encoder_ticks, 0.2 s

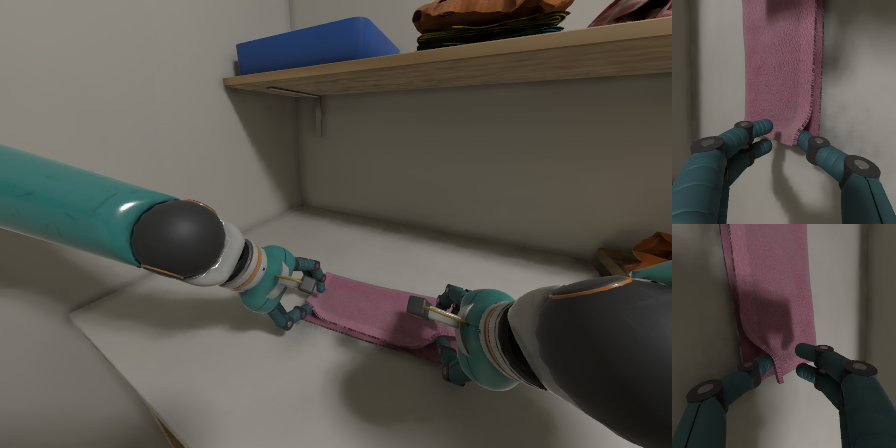R joints 88 32 -110 109 18 -61 125, 470 -2 804, 65 24 -72, 74 1 67, 23, tips 0 -21 145, 12 19 146, -12 20 146. L joints 44 67 -69 123 16 -54 86, 447 214 799, 63 -16 -76, -77 -2 -64, 22, tips 0 20 145, 12 -19 146, -12 -20 147. Torso joints 484. Base. Head 26 24. Camera 191 40 1075, 82 40 -41, 43 -90 0
3048,2416,800,3290,2256,1355,3465,23,0,-21,145,12,19,146,-12,20,146,2551,2807,1257,3449,2228,1432,3023,22,0,20,145,12,-19,146,-12,-20,147,484,0,0,2048,2341,2322

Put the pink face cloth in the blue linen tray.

3044,2422,800,3311,2249,1339,3469,23,0,-21,145,12,20,146,-12,20,146,2541,2817,1260,3464,2220,1429,3028,22,0,20,145,12,-20,147,-12,-20,147,484,0,0,2048,2341,2322
